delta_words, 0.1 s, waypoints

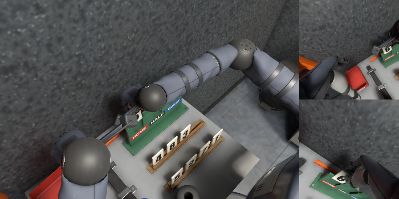R -90 690 451, 2 100 9, -64 -5 76, 0, tips 15 38 124, 24 53 125, 6 54 125, -10 42 56, -22 42 51. L -175 538 219, 0 100 0, 70 0 -71, 96, tips 15 12 123, 21 -106 124, 4 -106 125, -13 -107 122, -28 -104 102. Camera 927, -4 81 58, 100 5 0

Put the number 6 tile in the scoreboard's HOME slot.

R right 3 down 1 away 1 tipaway 0 open 1t502516494i497491496m500492496r500500500l500500500 L right 1 away 1 tipaway 0
